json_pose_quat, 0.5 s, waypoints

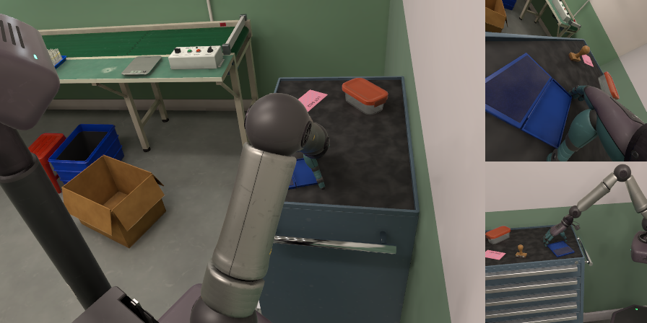R 613 169 8, 17 -15 -97, 73 68 2, 96, tips 15 -22 118, 21 116 119, 4 116 120, -13 116 116, -28 113 96. Camera -151 -344 807, 53 57 -63, 64 -75 -14
{"arm": {"position": [0.613, 0.169, 0.008], "rotation": [0.107, 0.397, 0.911, -0.033], "gripper": 0.096, "thumb": [0.015, -0.022, 0.118], "index": [0.021, 0.116, 0.119], "middle": [0.004, 0.116, 0.120], "ring": [-0.013, 0.116, 0.116], "little": [-0.028, 0.113, 0.096]}}

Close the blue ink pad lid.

{"arm": {"position": [0.614, 0.169, 0.007], "middle": [0.004, 0.117, 0.120], "little": [-0.028, 0.113, 0.095]}}
